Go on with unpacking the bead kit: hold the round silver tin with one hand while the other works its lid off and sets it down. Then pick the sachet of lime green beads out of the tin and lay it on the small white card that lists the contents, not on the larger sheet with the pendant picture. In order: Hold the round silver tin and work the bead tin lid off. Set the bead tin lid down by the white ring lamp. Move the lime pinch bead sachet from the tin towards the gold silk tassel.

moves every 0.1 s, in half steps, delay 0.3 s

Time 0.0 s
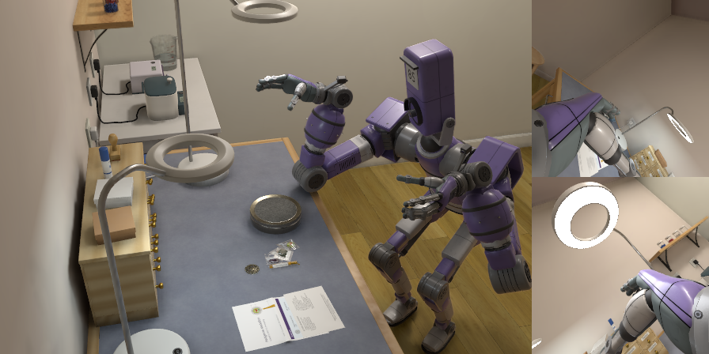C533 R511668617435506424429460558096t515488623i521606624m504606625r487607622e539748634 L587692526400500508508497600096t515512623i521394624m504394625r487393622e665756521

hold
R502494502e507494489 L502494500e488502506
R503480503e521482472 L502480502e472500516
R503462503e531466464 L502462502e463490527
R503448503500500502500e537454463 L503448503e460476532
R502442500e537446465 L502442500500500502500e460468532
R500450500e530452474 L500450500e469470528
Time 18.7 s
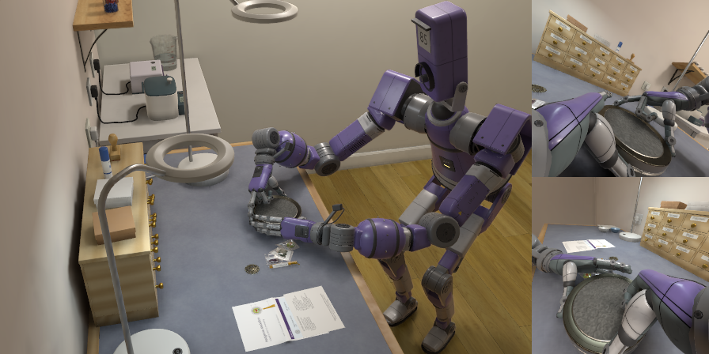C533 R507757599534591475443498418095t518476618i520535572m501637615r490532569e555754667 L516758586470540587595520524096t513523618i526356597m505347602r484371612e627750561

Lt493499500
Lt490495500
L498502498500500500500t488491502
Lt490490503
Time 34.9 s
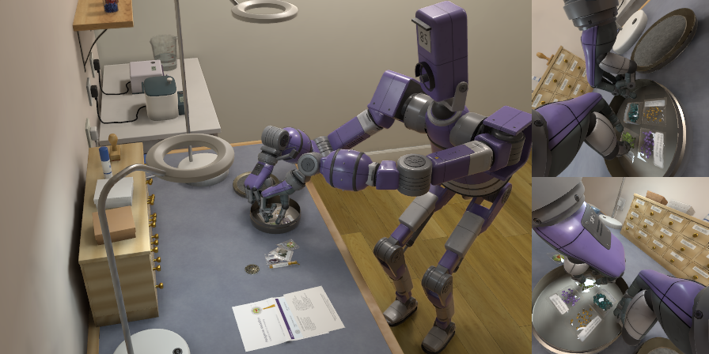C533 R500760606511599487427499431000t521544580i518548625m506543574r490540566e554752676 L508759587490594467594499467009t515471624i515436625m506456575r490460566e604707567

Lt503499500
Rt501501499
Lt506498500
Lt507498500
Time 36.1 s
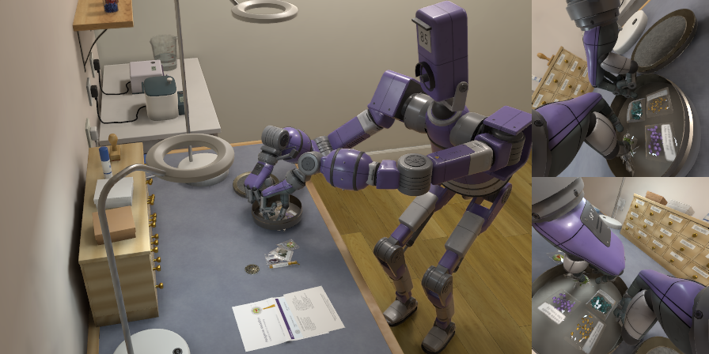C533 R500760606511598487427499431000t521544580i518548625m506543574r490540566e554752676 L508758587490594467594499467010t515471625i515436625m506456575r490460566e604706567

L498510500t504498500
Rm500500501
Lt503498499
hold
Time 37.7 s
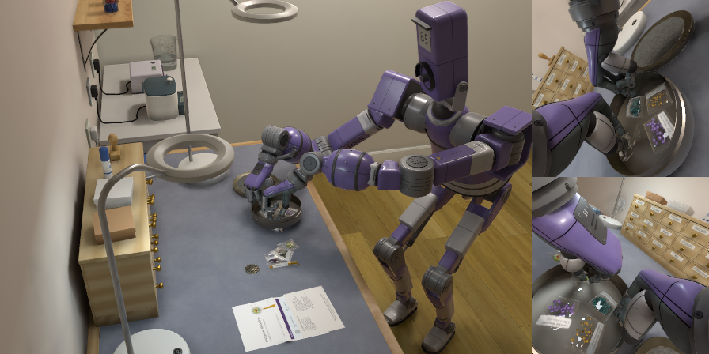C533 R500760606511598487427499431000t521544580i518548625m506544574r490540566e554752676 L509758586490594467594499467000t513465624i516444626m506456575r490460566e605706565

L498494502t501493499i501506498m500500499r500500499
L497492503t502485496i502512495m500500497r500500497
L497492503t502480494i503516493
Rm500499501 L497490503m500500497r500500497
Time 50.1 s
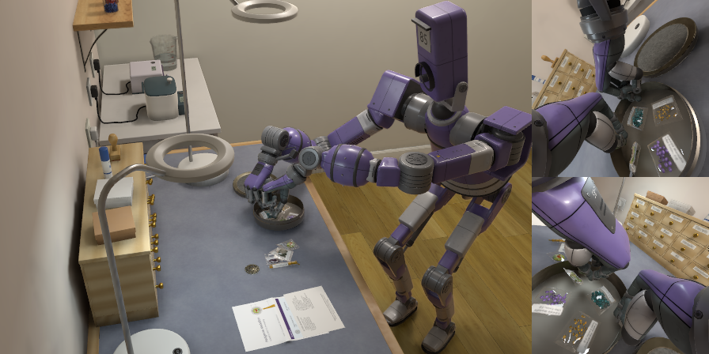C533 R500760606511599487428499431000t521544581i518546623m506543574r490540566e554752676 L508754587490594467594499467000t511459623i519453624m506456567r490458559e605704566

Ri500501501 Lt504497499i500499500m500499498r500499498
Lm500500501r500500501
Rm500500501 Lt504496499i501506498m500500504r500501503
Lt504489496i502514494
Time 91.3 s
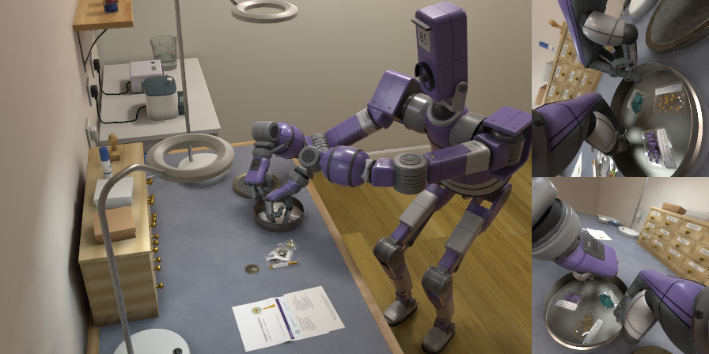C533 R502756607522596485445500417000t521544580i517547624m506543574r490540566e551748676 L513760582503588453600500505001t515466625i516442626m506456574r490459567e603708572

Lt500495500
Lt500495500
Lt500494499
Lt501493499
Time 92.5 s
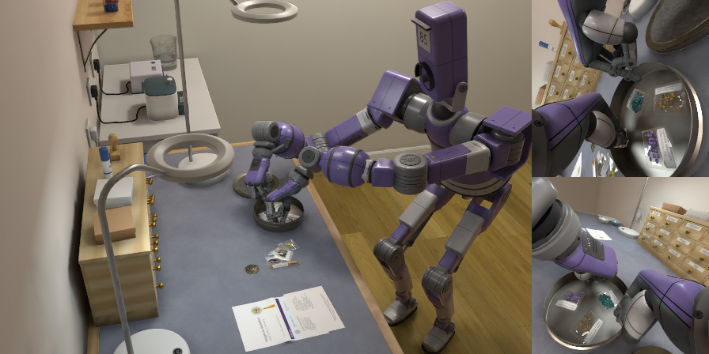C533 R502756607522596485445500417000t521544580i517547624m506543574r490540566e551748676 L513760582503588453600500505000t513458625i517448626m506456573r490459565e603708571

Lm500500497r500500497
Lm500500497r500499497
L498498500m500500497r500499497
Lm500500497
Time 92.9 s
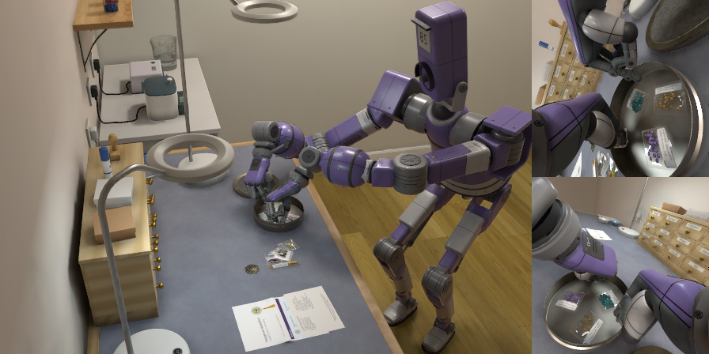C533 R502756607522596485445500417000t521544580i517547624m506543574r490540566e551748676 L513760582503588453600500505000t512457624i517449625m506456568r490459560e603708571

Lm500500497r500499498
Lm500499498
L502498500r500499499
L502498502
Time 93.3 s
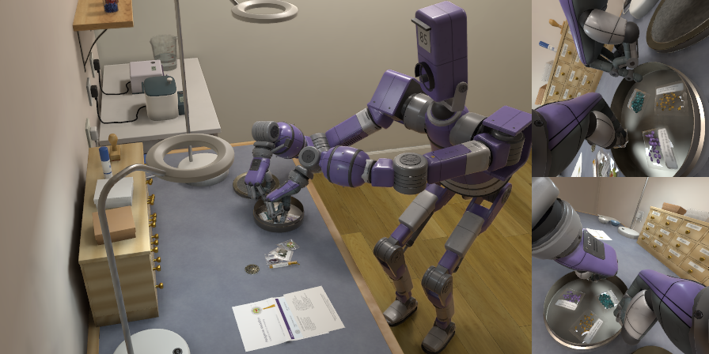C533 R502756607522596485445500417000t521544580i517547624m506543574r490540566e551748676 L513760582503588453600500505000t511457624i517450625m507456564r490458557e603708571

L500498502
hold
L500498502i502511496
hold
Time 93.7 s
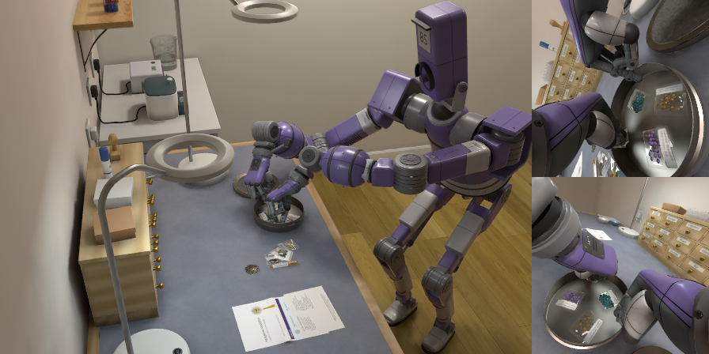C533 R502755607522596485445500417000t521544580i517547624m506543574r490540566e551748676 L513759582503588453600500505000t510457624i517450625m507455563r490457556e603708571

hold
L500500502
hold
hold
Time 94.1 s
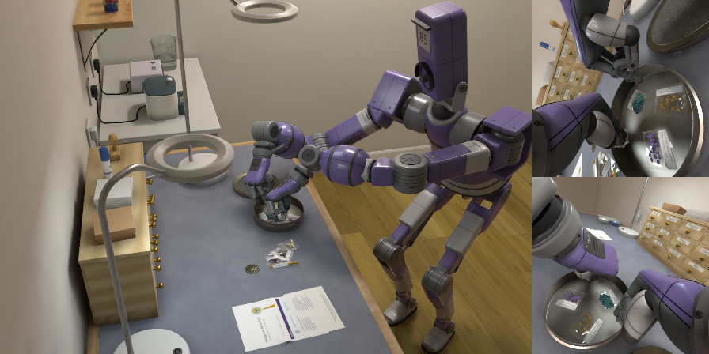C533 R502756607522596485445500417000t521544580i517547624m506543574r490540566e551748676 L513759582503588453600500505000t509456624i517451625m507455563r490457556e603708572

hold
hold
hold
hold
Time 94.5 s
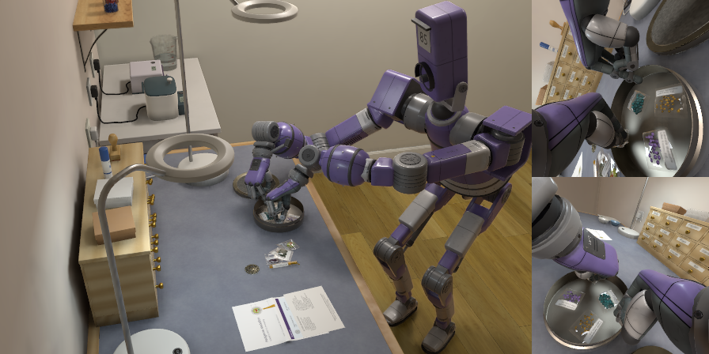C533 R502756607522596485445500417000t521544580i517547624m506543574r490540566e551748676 L513759582503588453600500505000t509456624i517451625m507455563r490457556e603708572

hold
hold
hold
hold
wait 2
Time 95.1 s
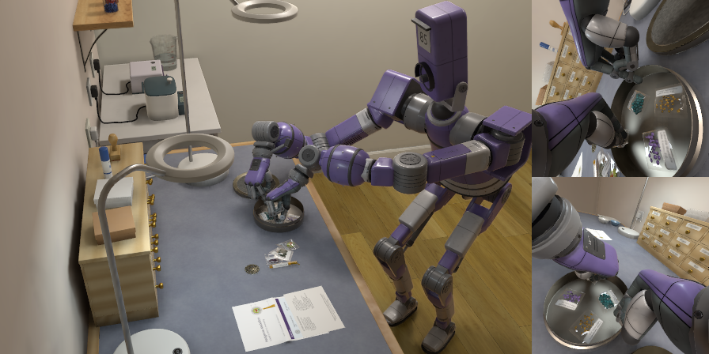C533 R502756607522596485445500417000t521544580i517547624m506543574r490540566e551748676 L513759582503588453600500505000t509456624i517451625m507455563r490457556e603708572

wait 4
L499490504
L501478506
L501466506
L500460502
L500460500
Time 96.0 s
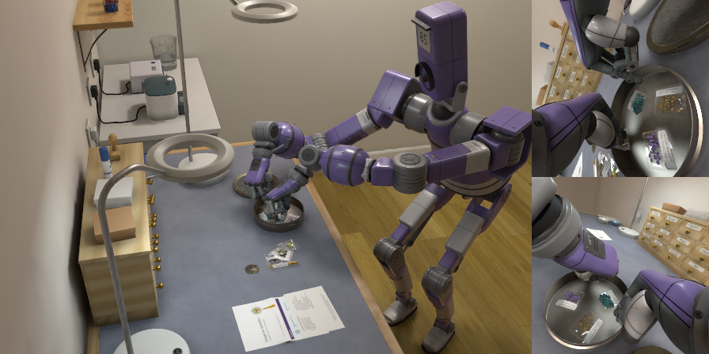C533 R502756607522596485445500417000t521544580i517547624m506543574r490540566e551748676 L513758583503588453600499505000t509456624i517451625m507455563r490457556e603707572

L500470498
L500482498
hold
Lt507495499i500504499
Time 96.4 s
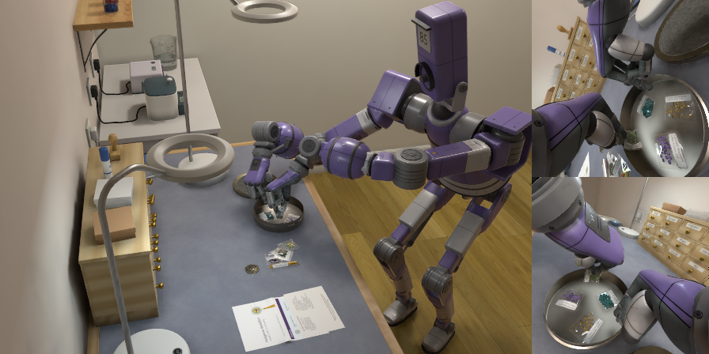C533 R502756607522596485445500417000t521544580i517547624m506543574r490540566e551748676 L513751583502588453600500505000t509456624i517452625m507455563r490457556e603704572

Lt506499500i501500500m500501503r500501503
Lm500501505r500501504
Lm500501505r500501505
Lt504497498i500502499r500501503
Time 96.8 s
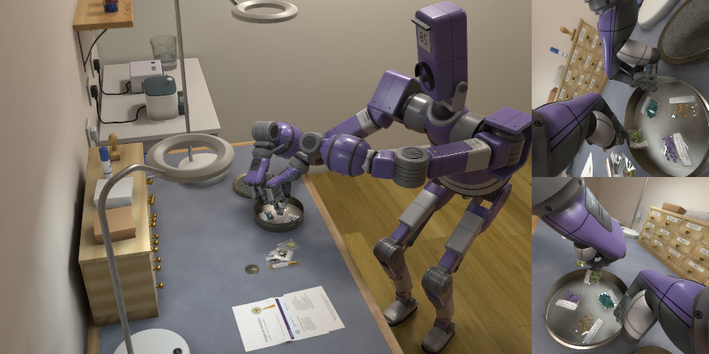C533 R502756607522596485445500417000t521544580i517547624m506543574r490540566e551748676 L513748583503588453600500505000t509456624i517451625m507455563r490457556e603702571

hold
R500502500 Lt504497499i500502500
R500506500 L500504500502504498500t504501500i500497501m500500502r500500501
R500512500 L500510500504510499500t504510501i499489502m500500504r500501503
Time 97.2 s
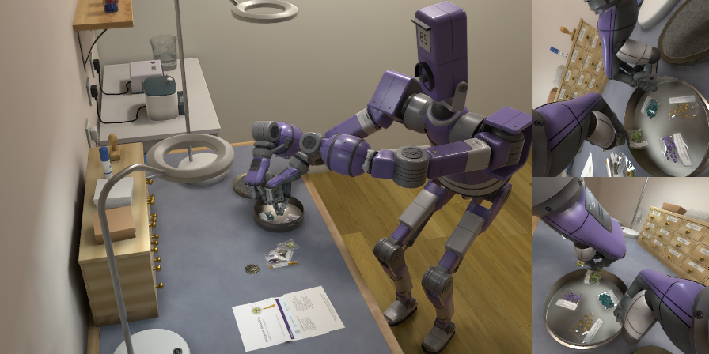C533 R502756607522596485445500417000t521544580i517547624m506543574r490540566e551748676 L513748583503588453600500505000t510457624i518450625m506456568r490459561e603703571

R500514500 L500512498504512501500t504515500i499483501m500500505r500501505
R500514500 L502512498504512501500i498487500
R500512500 L502510500504512499500t500507500
R500512500 L500510500506512499500t500502501
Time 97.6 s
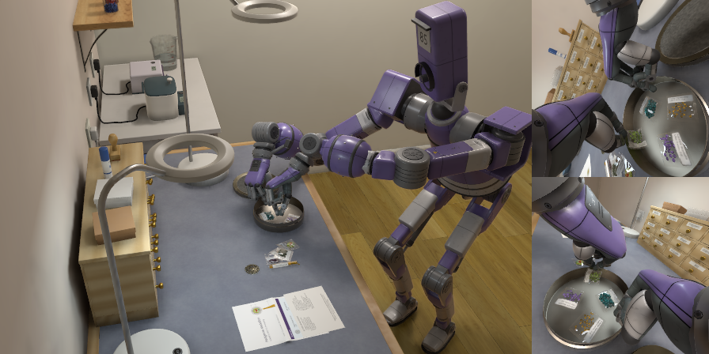C533 R502757607522596485445500417000t521544580i517547624m506543574r490540566e551749676 L513749583502589454600499501000t512460623i518446626m506457571r490459562e603703570

R500510500 L500512500506512499500i499500500
R500510500 L500512498504512501500
R500512500 L500510498504512501500t501499500
R502514500 L500510500506512499500e507502485
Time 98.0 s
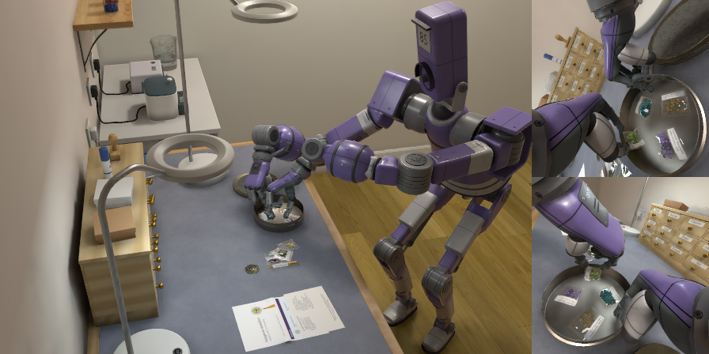C533 R502759607522596485445500417000t521544580i517547624m506543574r490540566e552750676 L513752583498590457600499492012t514472624i516434626m506456574r490460566e605705566

R502516500 L500512498506510499500
R502518500 L500512500504510499500
Rt499499501m500500501
L498504500
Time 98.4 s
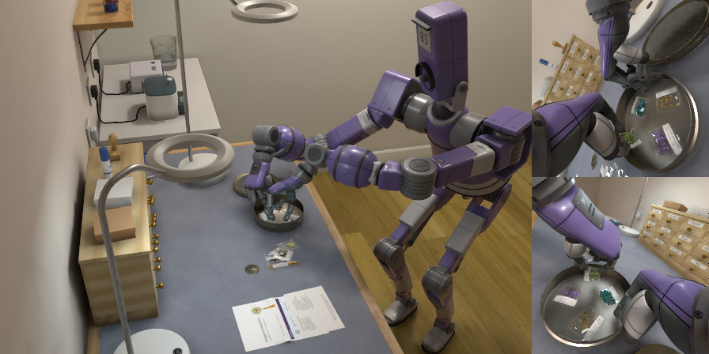C533 R502759607521597485445499417000t521545580i517547624m506543574r490540566e553750677 L513754583494592461599500484012t515472624i516434626m507456574r490460566e606707563

Li499501499
R502518500503498497500m500501502
hold
hold
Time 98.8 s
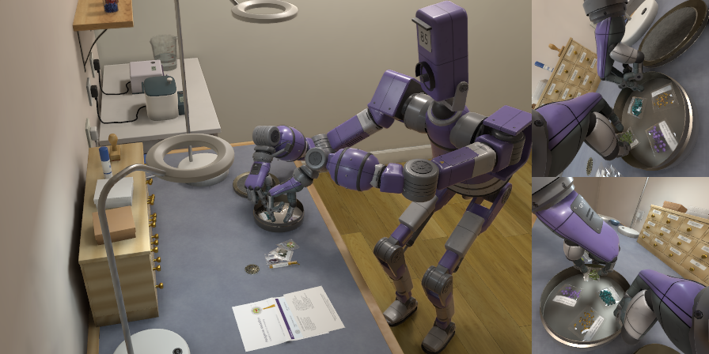C533 R502759607520597484444498417000t521544580i517547624m506543574r490540566e553750677 L513755583492593463598500479011t515472624i516434626m507456574r490460566e607707562

hold
hold
Rt499499501 L496502499
hold
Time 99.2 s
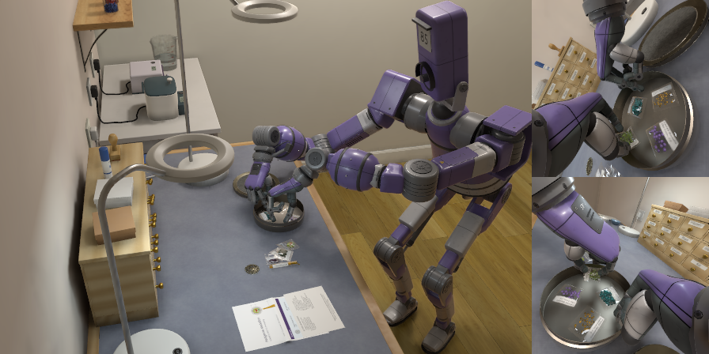C533 R502759607520597485445499417000t521544580i517547624m506543574r490540566e553750676 L513756583492593463598500479011t515472624i515435625m507456574r490460566e607707562

hold
L498502500
hold
hold
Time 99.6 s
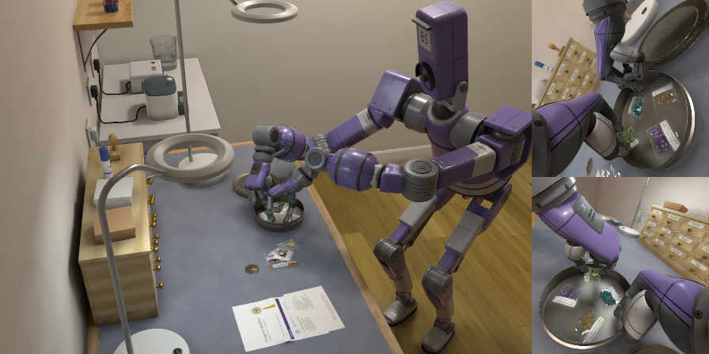C533 R502760607521597485445499417000t521544580i517547624m506544574r490540566e553750676 L513756583492593463598500479011t515472624i515435625m507456574r490460566e607707562

Rm500500502
hold
hold
L498506500
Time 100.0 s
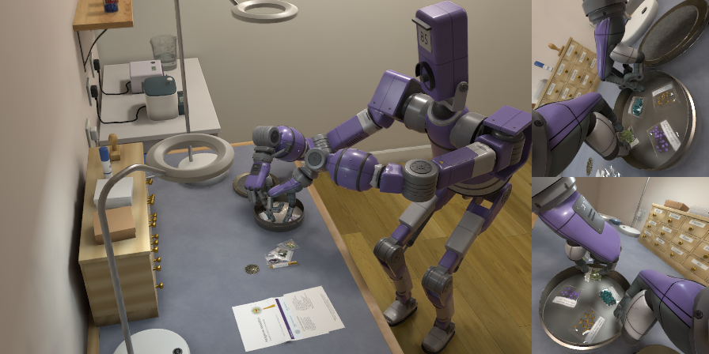C533 R502760607521597485445499416000t521544580i517547624m506544574r490540566e552750676 L513756583492593463598500479011t515472624i515435625m507456574r490460566e607708562

L498514498
Rm500499502 L497518497500502500500
L497516495
L498512498t501496499i501503499r500500499
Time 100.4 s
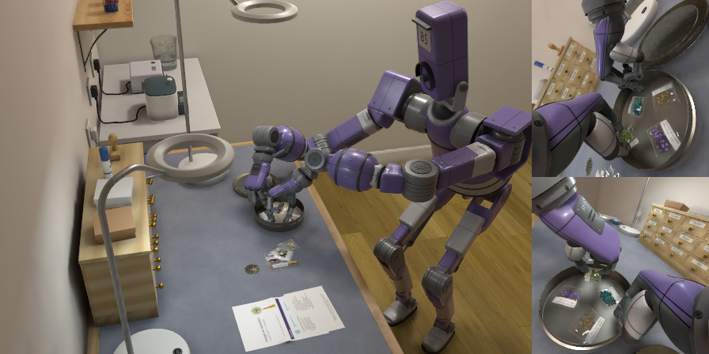C533 R502760607521597485445499416000t521544580i517547624m506544574r490540566e552750676 L513756583492593463598500479011t515472624i515435625m507456574r490460566e607708562

L498508498t501492498i501508498m500500497r500500497
L500506502t501492498
L499504506m500500497r500500497
Rt499500501m500501502 L500502508t500498500m500500497r500500497
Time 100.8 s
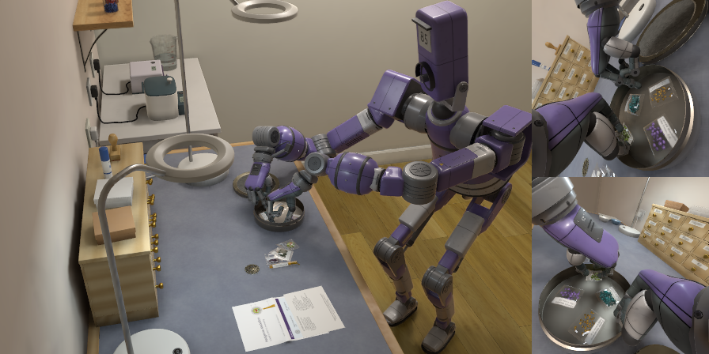C533 R502760606521597485445499416000t521544580i517547624m506543574r490540566e552750676 L513759583492593463598500478008t515470624i516437625m507456574r490460566e607709562

L500500508t500501501i500499501m500500497r500500497
L500502508t500503501i500498501m500500497r500499497
L500502508r500499499
L500502508i499498501m499500500
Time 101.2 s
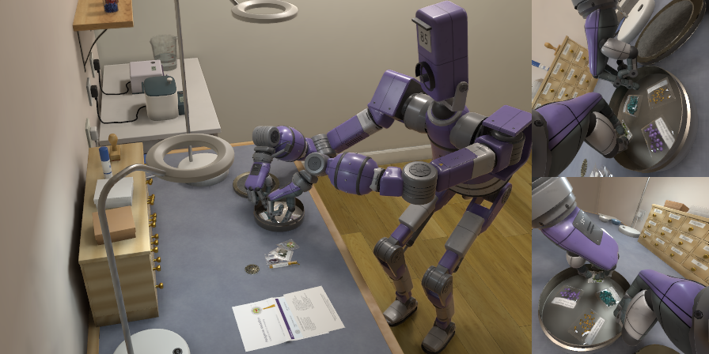C533 R502760607521597485445499416000t521544580i517547624m506543574r490540566e553750676 L513760584492593463598500478000t516464623i516443623m507456569r490460561e607710562

L500502508m500500502r500500502
Rt500500501 Lt499501501m500500503r500500503
Lm500500503
Rm499501502 Lr500500502
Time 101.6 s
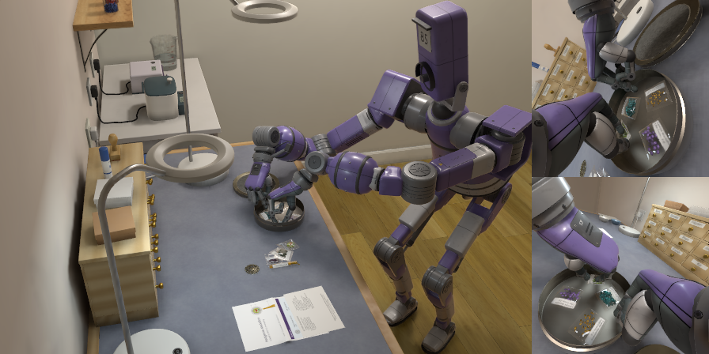C533 R502760607521597485445499416000t521544580i517547624m506543574r490540566e553750676 L513760585492593463598500478003t516466623i516440625m506456568r490459560e607710563

Lm500500502
Lr500501501
hold
Lm500500501r500500501
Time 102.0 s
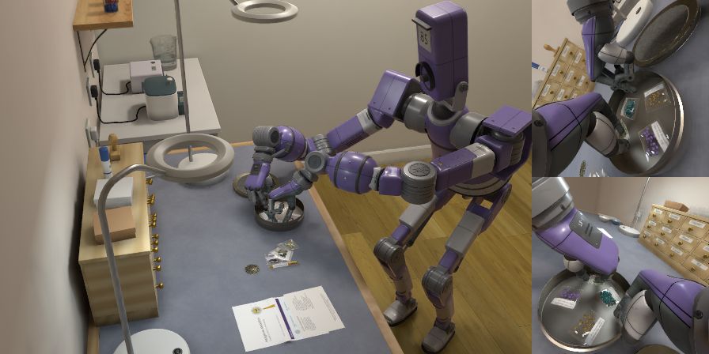C533 R502760607521597485445499416000t521544581i517547624m506543574r490540566e553750676 L513760586492593463598500478004t515467624i515439625m506456571r490459563e607710563

hold
hold
Rm501500503
hold
hold
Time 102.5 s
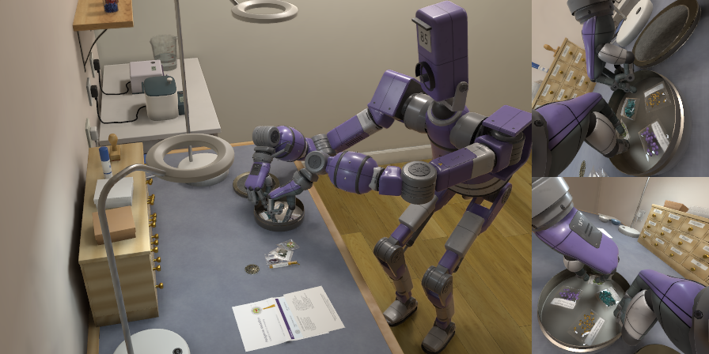C533 R502760607521597485445499417000t521544581i517547624m505544574r490540566e553750676 L513760586492593463598500478004t515467624i516439625m507457572r490460564e607710563

hold
Lr500500501
Rt500500499
hold
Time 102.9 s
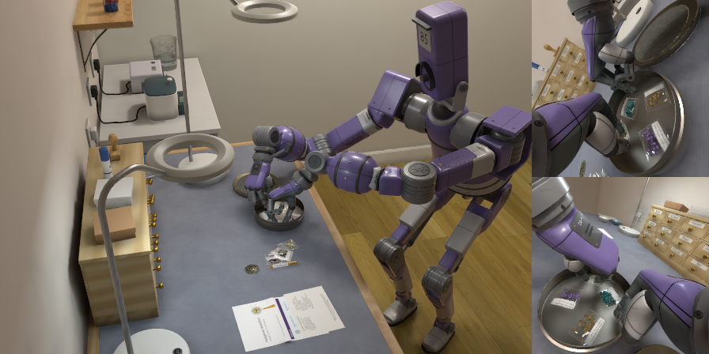C533 R502760607520597485445499416000t521544581i517547624m506543574r490540566e553750677 L513760586492593463598500478004t515467624i516439625m507457573r490459564e607710563

hold
hold
hold
hold
hold
Rm500501503
hold
hold
hold
hold
hold
Rm499501503
hold
hold
hold
hold
hold
hold
Rm501500503
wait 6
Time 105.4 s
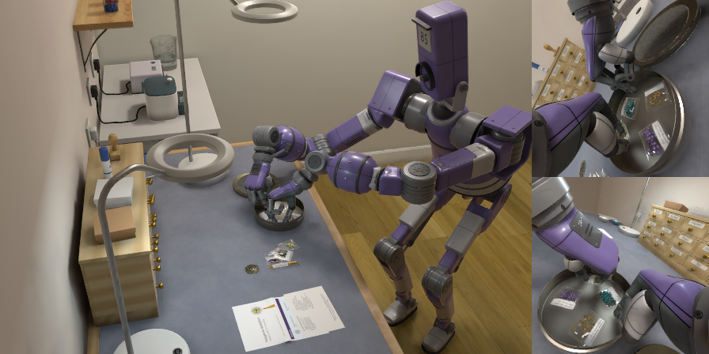C533 R502760607520597485445499416000t521544580i517547624m507543574r490540566e553750677 L513760586492593463598500478004t515467624i516439625m507457573r490459565e607710563

hold
Rm499500502
hold
hold
hold
hold
hold
hold
hold
Rm501501503
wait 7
Rm499501503
hold
hold
hold
hold
Rm500500503 Lt501496499i501503499
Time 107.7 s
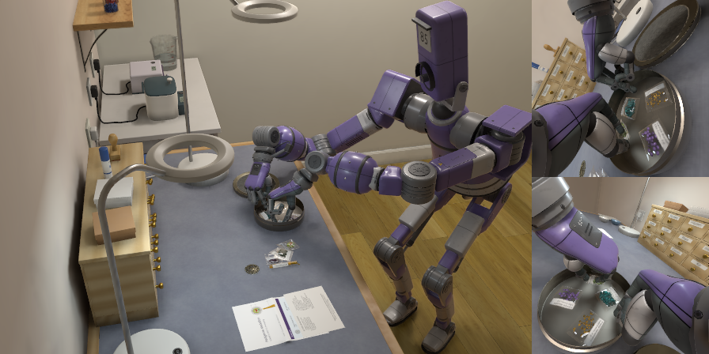C533 R502760607520597485445499416000t521544580i517547624m506543574r490540566e553750677 L513760586492593463598500478004t515467624i516439625m507457573r490459565e607710563

Lt501492498i501508498m500500498r500500498
Lt501489497i502510497m500500497r500500497
Lm500500497
Li501505498m500500497r500500497
Lt500496499m500500497r500500497
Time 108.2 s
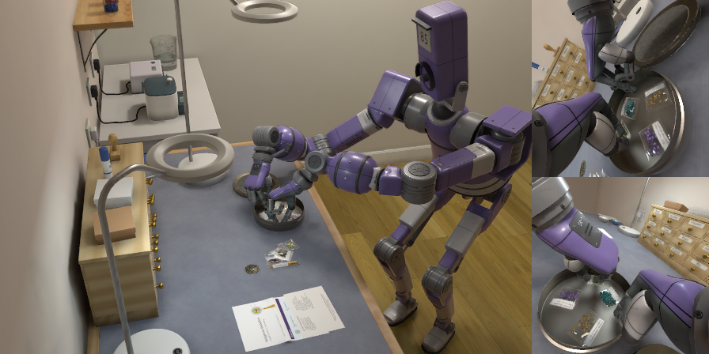C533 R502760607521597485445499416000t521544580i517547624m506543574r490540566e553750677 L513760586492593463598500478000t516462623i516445624m507457571r490459564e607710563

Li500504499m500500497
Lm500500497r500499497
Lt501496499m500500497
L500500500t501495498i501505498m500500497r500499497
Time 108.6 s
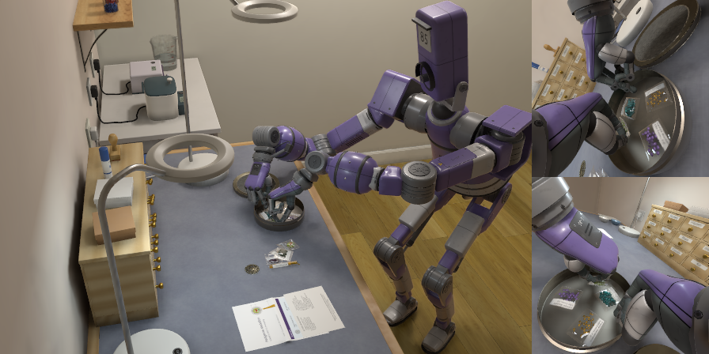C533 R502760607520597485445499416000t521544580i517547624m506543574r490540566e553750677 L513760586492593463598500478000t515458622i517448623m507456567r490459560e607710563

L500498500m500499498r500499498
L498494500
Rm501501502 L498490500m500499499r500499499
L498484500
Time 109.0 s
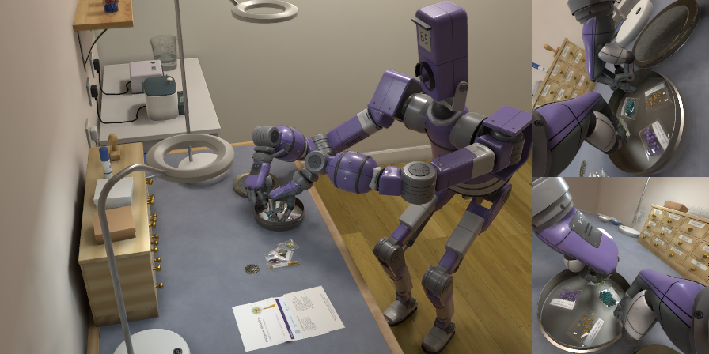C533 R502760607520597485445499416000t521544580i517547624m506543574r490540566e553750677 L514760586492593463598500478000t515458622i517448623m507456564r490458557e607710563

L498482500
L498478500t500501502i499497502m499501511r500503510
L498478500i499498502
L500476500t500499502
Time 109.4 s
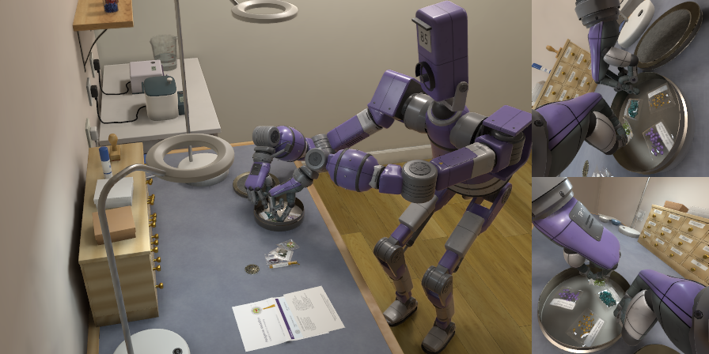C533 R502760607520597485445499416000t521544580i517547624m507543574r490540566e553750677 L513757586492593463598500478000t515459622i517448623m507455563r490457556e607709563

L500482500t500497500i500503500m500500503
Rm499500503 L498492500t500498500i500503500
Lt501495498i501504498m501500500
Lt501490497i502509497m500500497r500500498
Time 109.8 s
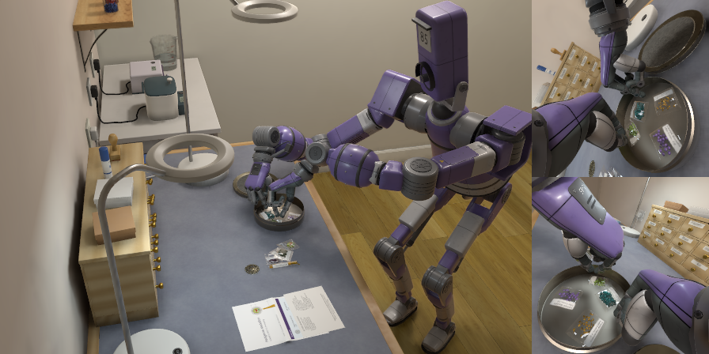C533 R502760607520597485445498416000t521544580i517547624m507544574r490540566e553750677 L514752586492593463598500478000t515460625i516446625m506456573r490460566e607706562

R498502500500500500500 Lt501492498i501506498r500500497
Lt500495499i500504499m500500497r500500497
Lm500500497r500500497
Lm500500497r500499498
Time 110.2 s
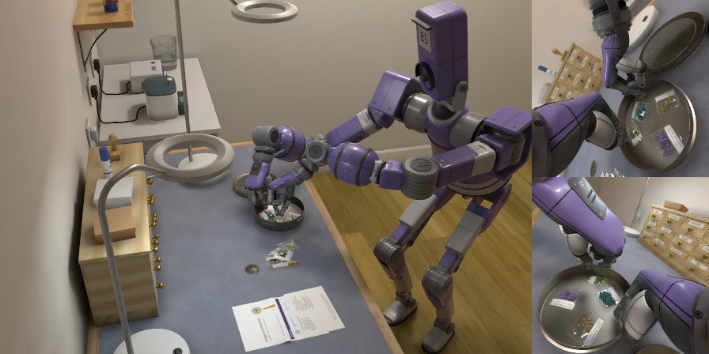C533 R502760607520597485445498416000t521544580i517547624m506543574r490540566e553750677 L513751586492593463598500478000t515458624i517447625m506456573r490460565e607706562

Lr500499498
Lt501496498i501504499r500499499
hold
hold
